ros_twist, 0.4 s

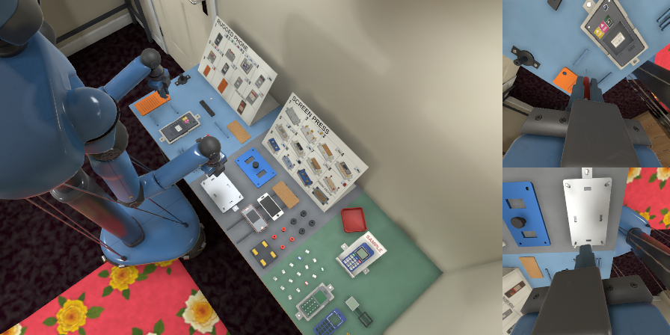R 368 -270 137, 0 0 -100, -99 -15 0, 0. L 407 176 144, 0 -1 -100, -85 -52 1, 13. Base. Camera 151 -775 1407, 25 31 -92, 79 -62 0

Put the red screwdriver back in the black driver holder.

right_twist: {linear: {x: 0.000, y: 0.000, z: 0.000}, angular: {x: 0.00, y: 0.00, z: 0.00}}
right_gripper: {position: 0.000}
left_twist: {linear: {x: 0.170, y: 0.140, z: -0.002}, angular: {x: 0.00, y: -0.02, z: 1.21}}
left_gripper: {position: 0.000}
cmd_vel: {linear: {x: 0.000, y: 0.000}, angular: {z: 0.000}}
